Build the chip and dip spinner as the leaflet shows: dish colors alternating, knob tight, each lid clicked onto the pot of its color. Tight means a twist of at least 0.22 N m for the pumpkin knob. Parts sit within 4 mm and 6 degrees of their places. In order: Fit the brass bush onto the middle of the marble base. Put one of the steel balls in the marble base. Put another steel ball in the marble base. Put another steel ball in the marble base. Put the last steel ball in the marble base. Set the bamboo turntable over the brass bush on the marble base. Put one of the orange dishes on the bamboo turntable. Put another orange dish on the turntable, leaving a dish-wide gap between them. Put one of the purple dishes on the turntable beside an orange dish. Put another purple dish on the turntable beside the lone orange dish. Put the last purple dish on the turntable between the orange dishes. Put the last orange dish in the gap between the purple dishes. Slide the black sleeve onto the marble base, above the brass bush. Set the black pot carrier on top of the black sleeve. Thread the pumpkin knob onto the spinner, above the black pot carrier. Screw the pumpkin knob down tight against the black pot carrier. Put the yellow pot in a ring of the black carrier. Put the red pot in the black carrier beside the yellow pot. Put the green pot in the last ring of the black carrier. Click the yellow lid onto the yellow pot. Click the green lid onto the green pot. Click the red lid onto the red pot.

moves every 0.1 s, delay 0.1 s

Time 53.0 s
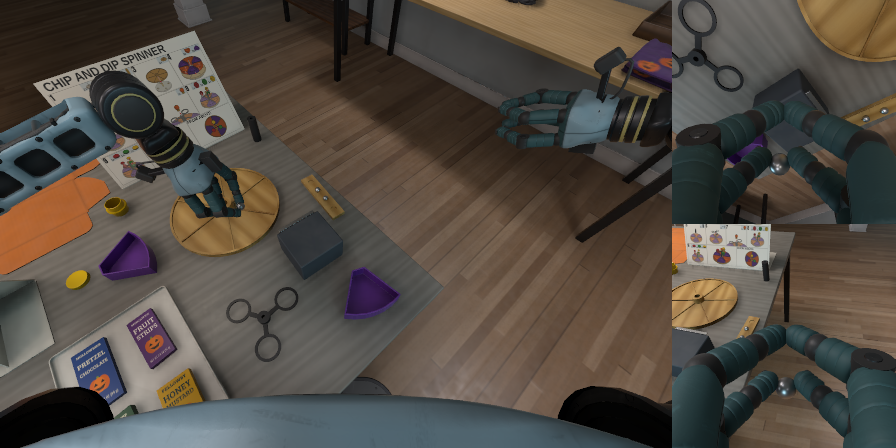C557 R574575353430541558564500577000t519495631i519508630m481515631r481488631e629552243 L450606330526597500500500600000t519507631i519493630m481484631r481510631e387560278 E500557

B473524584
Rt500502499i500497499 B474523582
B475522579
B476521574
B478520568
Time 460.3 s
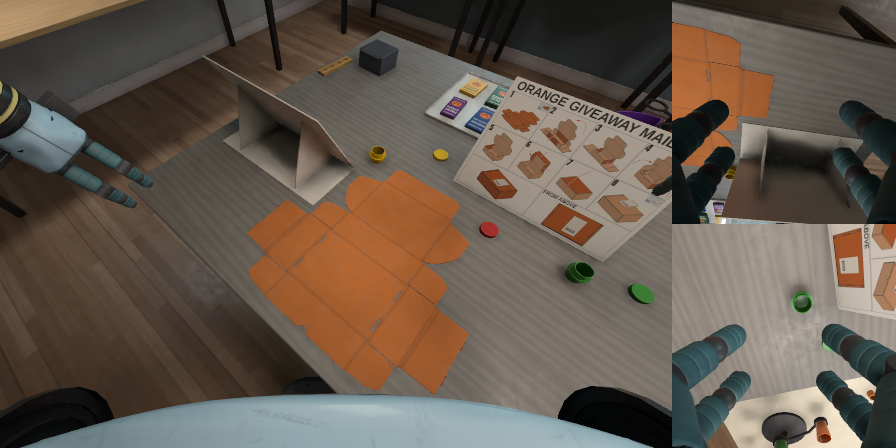C557 R629579319501600501581499558049t519468631i519533631m481531631r481468631e628546245 L418578322513597522414500550071t519544631i519456631m481456631r481544631e374548247 E500557

R426516499
R444531498500501502500
R480548497
R515559496
R541565495
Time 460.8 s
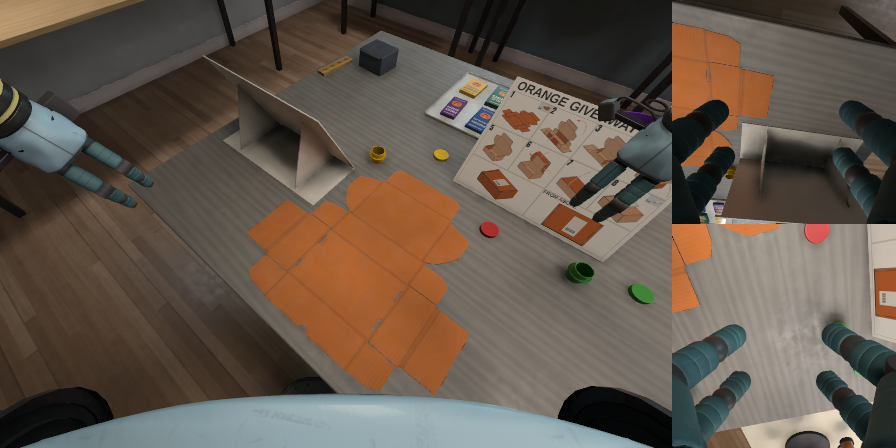C557 R607589320501600500582499558049t519468631i519533631m481531631r481468631e628547247 L418579322513597522414500550071t519544631i519456631m481456631r481544631e374548247 E500557

R554567495
R558567495
R559567495
R560567495
R560568494
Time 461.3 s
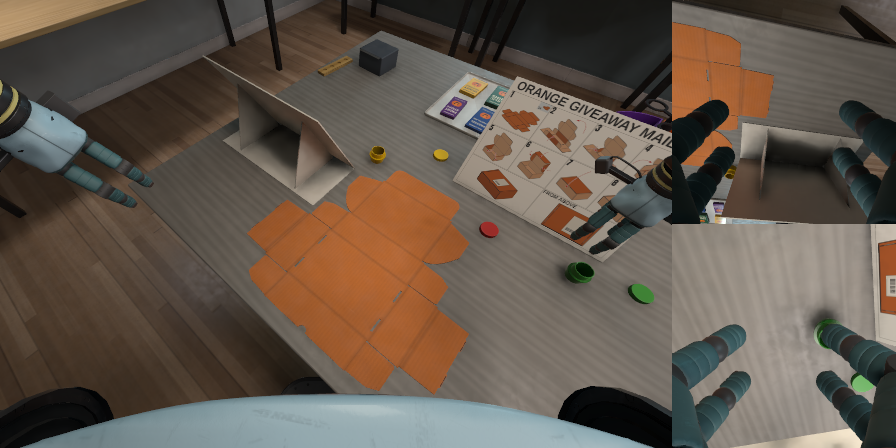C557 R626615319499600500582501558049t519468631i519532631m481531631r481468631e628548242 L418578322513597522414500550071t519544631i519456631m481456631r481544631e374548247 E500557

R558567494
R554564495
R540557496
R525547497
R512531498
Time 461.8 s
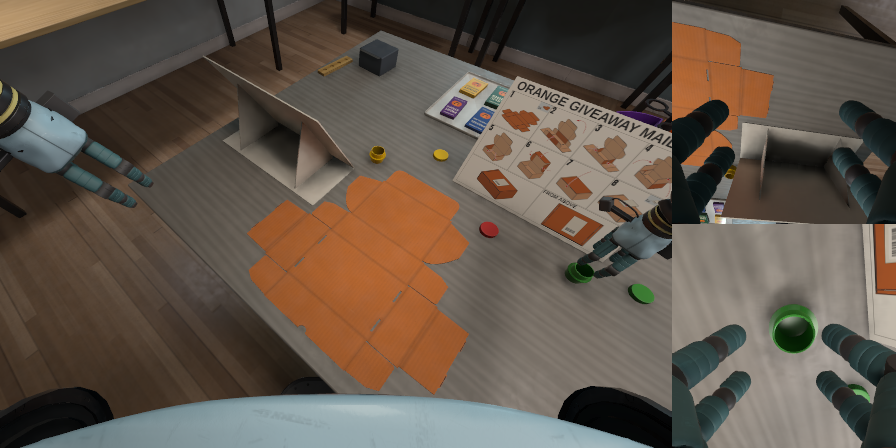C557 R646640317499600500582501558049t519468631i519532631m481531631r481468631e627554248 L418578322513597522414500550071t519544631i519456631m481456631r481544631e374548247 E500557

R506517498
R503507498500501499500
hold
R501501499
hold
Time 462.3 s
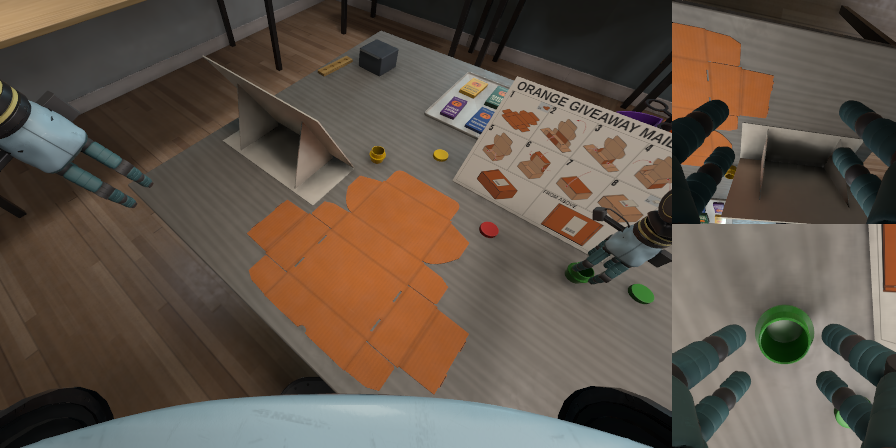C557 R648646317500600500582500557049t519468631i519532631m481531631r481468631e626557251 L418578322513597522414500550071t519544631i519456631m481456631r481544631e374548247 E500557

hold
hold
R502501499
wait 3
R500508500
R499514500
R499520500
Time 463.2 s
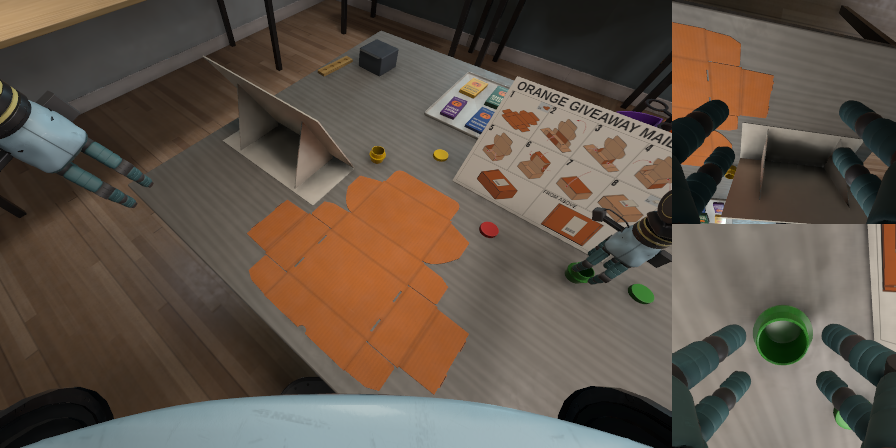C557 R648647317500600500582500557049t519468631i519532631m481531631r481468631e626558252 L418578322513597522414500550071t519544631i519456631m481456631r481544631e374548247 E500557

R500520499
R500515499
R501508499501500500500
hold
hold
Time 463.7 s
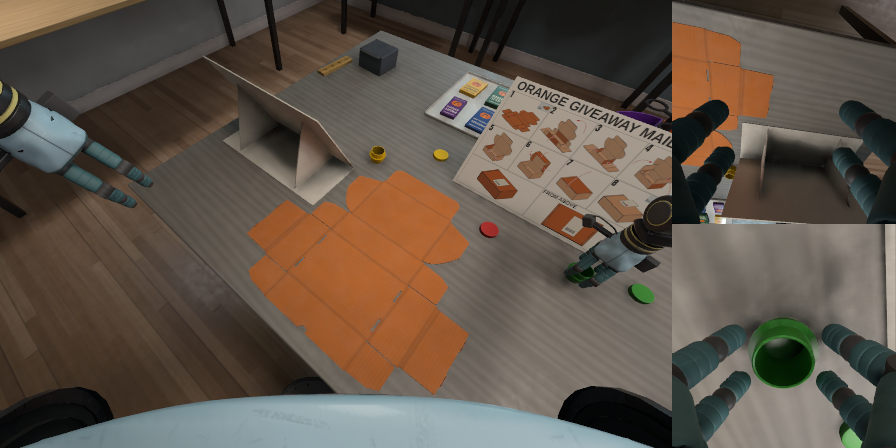C557 R648653317500600500582500557049t519468631i519532631m481531631r481468631e625561254 L418578322513597522414500550071t519544631i519456631m481456631r481544631e374548247 E500557

hold
Rt500505500i500495500m500496501r500505500 Lt500494500i500506500m500505500r500494500
Lt500488500i500512500m500511500r500488500
Rt500505500i500495500m500495500r500505500 Lm500511500
Rt500505500i500495500m500495500r500505500 Lt500495499i500509499m500509499r500491499
Rt500505500i500495500m500494500r500505500 Lt500498500i500503500m500504500r500496500
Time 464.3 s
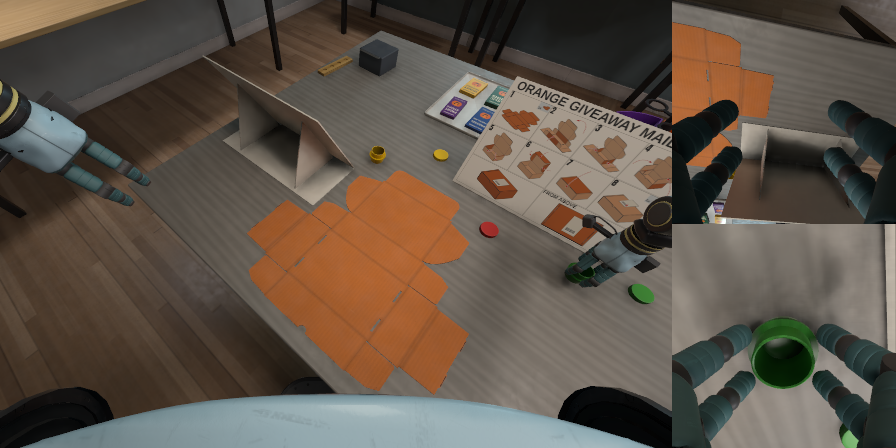C557 R648653317500600500582500557040t519472631i519529631m481528631r481471631e625561254 L418578322513597522414500550054t519534631i519464631m481464631r481536631e374548247 E500557

Rt500505500i500494500r500505500 Lt500493499i500510499m500510499r500490499
Rt500505500i500494500m500495500r500505500 Lt500486498i500519496m500519496r500481496
Rt500505500i500494500m500495500r500505500 Lt499500500i500499500m500499500r500501500
Rt500505500i500494500m500494500r500505500 Lt500505501i500494501m500494501
Rt500503500i500494500m500495500r500505500
